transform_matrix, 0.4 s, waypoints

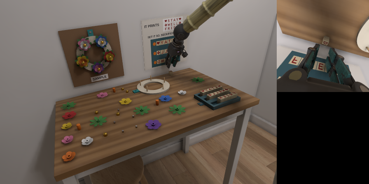R 940 -330 863, 47 -7 -88, 17 99 1, 31. Base. Camera 123 391 1235, 77 -44 -46, -53 -84 -9
matrix: -0.869 0.166 0.467 0.940 0.149 0.986 -0.073 -0.330 -0.473 0.006 -0.881 0.863; gripper: 0.031
base: 0.000 0.000 0.000

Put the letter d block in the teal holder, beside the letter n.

matrix: -0.842 0.234 0.486 0.947 0.205 0.972 -0.113 -0.330 -0.499 0.005 -0.867 0.825
